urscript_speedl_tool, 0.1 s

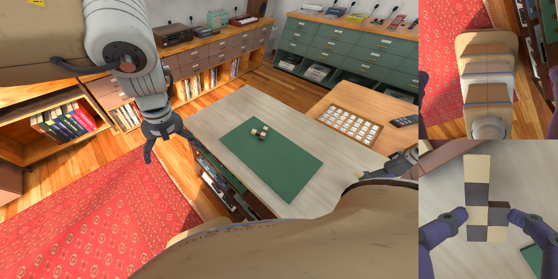R 596 509 200, -1 100 0, -100 0 -10, 40, tips 0 -29 145, 0 28 146. L -110 348 223, 0 100 0, 93 0 36, 126, tips 0 75 146, 0 -74 147. Base. Camera 582, -1 79 61, 100 1 0

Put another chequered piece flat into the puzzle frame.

speedl(in_tool([0.219, -0.147, 0.007, 0.03, 0.02, -0.87]), a=5) # right
rq_move(204) # right
set_thumb([0.000, 0.000, 0.000]) # right
set_index([0.000, 0.000, 0.000]) # right
speedl(in_tool([0.000, 0.000, 0.000, 0.00, 0.00, 0.00]), a=5) # left
rq_move(0) # left
set_thumb([0.000, 0.000, 0.000]) # left
set_index([0.000, 0.000, 0.000]) # left
set_base([0.000, 0.000, 0.00])
